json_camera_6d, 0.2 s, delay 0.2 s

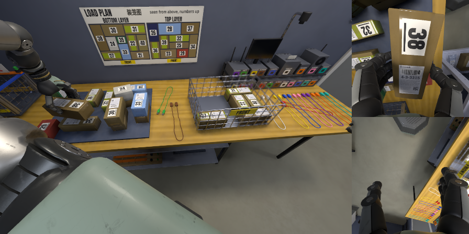R 454 60 241, 0 66 75, -54 -63 55, 126, tips 0 -75 145, 23 74 147, 0 74 147, -23 74 147. L -537 -63 618, 0 66 75, -17 74 -65, 72, tips 0 47 145, 23 -43 146, 0 -43 147, -23 -43 146. Base. Head 29 49. Camera 616, 0 -66 -75
{"right": {"position": [0.454, 0.060, 0.241], "rotation": [-0.842, 0.403, -0.358, -0.540, -0.634, 0.555], "gripper": 0.126, "thumb": [0.000, -0.075, 0.145], "index": [0.023, 0.074, 0.147], "middle": [0.000, 0.074, 0.147], "ring": [-0.023, 0.074, 0.147]}, "left": {"position": [-0.537, -0.063, 0.618], "rotation": [0.985, 0.133, -0.114, -0.175, 0.743, -0.646], "gripper": 0.072, "thumb": [0.000, 0.047, 0.145], "index": [0.023, -0.043, 0.146], "middle": [0.000, -0.043, 0.147], "ring": [-0.023, -0.043, 0.146]}, "base": [0.000, 0.000, 0.000], "head": [0.500, 0.849]}

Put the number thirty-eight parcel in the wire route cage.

{"right": {"position": [0.454, 0.061, 0.241], "rotation": [-0.842, 0.402, -0.360, -0.540, -0.634, 0.554], "gripper": 0.126, "thumb": [0.000, -0.075, 0.145], "index": [0.023, 0.074, 0.147], "middle": [0.000, 0.074, 0.147], "ring": [-0.023, 0.074, 0.147]}, "left": {"position": [-0.469, -0.110, 0.587], "rotation": [0.799, 0.453, -0.395, -0.602, 0.602, -0.525], "gripper": 0.058, "thumb": [0.000, 0.033, 0.144], "index": [0.023, -0.035, 0.146], "middle": [0.000, -0.035, 0.146], "ring": [-0.023, -0.034, 0.146]}, "base": [0.000, 0.000, 0.000], "head": [0.499, 0.849]}
